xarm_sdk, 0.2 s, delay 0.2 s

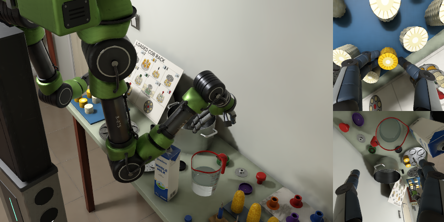R 445 -321 1167, 18 29 -94, -86 50 -1, 126, tips 0 -75 145, 12 74 147, -12 74 147. L 551 381 903, -1 0 -100, 87 50 -1, 38, tips 0 28 145, 12 -26 146, -12 -27 147. Base. Camera -398 -859 1902, 61 55 -57, 69 -72 3
right.set_servo_cartesian([444.9, -320.8, 1167.1, -179.3, 20.3, -120.0])
right.set_gripper_position(850)
right.move_thumb(0.0, -75.4, 145.3)
right.move_index(11.5, 73.7, 146.7)
right.move_middle(-11.5, 73.7, 146.7)
left.set_servo_cartesian([551.0, 380.9, 902.8, -179.6, -0.2, 120.0])
left.set_gripper_position(253)
left.move_thumb(0.0, 28.1, 145.5)
left.move_index(11.5, -26.3, 146.4)
left.move_middle(-11.5, -26.8, 146.9)
base.move(0.0, 0.0, 0.0)

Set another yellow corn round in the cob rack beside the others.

right.set_servo_cartesian([445.1, -320.8, 1167.1, -179.4, 20.3, -120.0])
right.move_thumb(0.0, -75.9, 145.6)
right.move_index(11.5, 73.6, 146.8)
right.move_middle(-11.5, 73.6, 146.8)
left.set_servo_cartesian([551.2, 380.5, 927.0, -179.7, -0.2, 120.0])
left.set_gripper_position(138)
left.move_thumb(0.0, 16.9, 142.3)
left.move_index(11.5, -21.3, 144.5)
left.move_middle(-11.5, -18.4, 144.7)
base.move(0.0, 0.1, 0.0)
